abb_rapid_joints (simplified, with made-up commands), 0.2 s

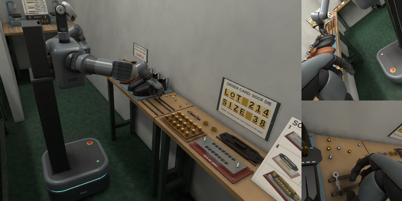R joints 70 83 -87 129 48 -79 117, 534 -271 792, -1 6 -100, 71 -70 -5, 8, tips 17 29 108, 25 64 109, 6 44 75, -13 40 67. L joints -43 55 62 129 120 -104 -67, 250 441 876, 2 0 -100, -21 98 0, 45, tips 17 -4 124, 27 -88 125, 6 -44 75, -13 -40 66. Torso joints 508. Base. Camera -140 -1425 1485, 42 77 -48, 88 -47 3
T_ROB_R: MoveAbsJ [70.0,83.1,-87.3,129.4,48.0,-79.0,117.3], v10, fine, tool0;
T_ROB_R: g_MoveTo 8.4;
T_ROB_R: Set_thumb [17.5,28.9,107.6];
T_ROB_R: Set_index [25.5,63.8,108.9];
T_ROB_R: Set_middle [5.6,43.8,75.1];
T_ROB_R: Set_ring [-13.1,40.3,66.8];
T_ROB_L: MoveAbsJ [-43.5,54.7,61.7,129.2,120.1,-104.0,-66.7], v10, fine, tool0;
T_ROB_L: g_MoveTo 44.9;
T_ROB_L: Set_thumb [16.9,-4.3,123.7];
T_ROB_L: Set_index [27.3,-87.8,125.0];
T_ROB_L: Set_middle [5.6,-43.6,74.6];
T_ROB_L: Set_ring [-13.1,-40.0,66.5];
Set_torso [507.7];
Set_base [0.0,0.0,0.0];

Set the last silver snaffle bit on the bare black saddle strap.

T_ROB_R: MoveAbsJ [70.3,80.4,-85.9,128.0,52.3,-84.7,124.5], v60, fine, tool0;
T_ROB_R: Set_thumb [17.4,28.9,107.6];
T_ROB_R: Set_index [25.4,63.7,108.8];
T_ROB_R: Set_middle [5.6,43.9,75.2];
T_ROB_R: Set_ring [-13.2,40.6,66.8];
T_ROB_L: MoveAbsJ [-43.4,54.7,61.6,129.1,120.1,-104.0,-66.8], v10, fine, tool0;
T_ROB_L: g_MoveTo 44.7;
T_ROB_L: Set_thumb [17.1,-4.4,123.7];
T_ROB_L: Set_index [27.1,-87.6,125.0];
T_ROB_L: Set_middle [5.6,-43.9,74.4];
T_ROB_L: Set_ring [-13.1,-39.9,66.7];
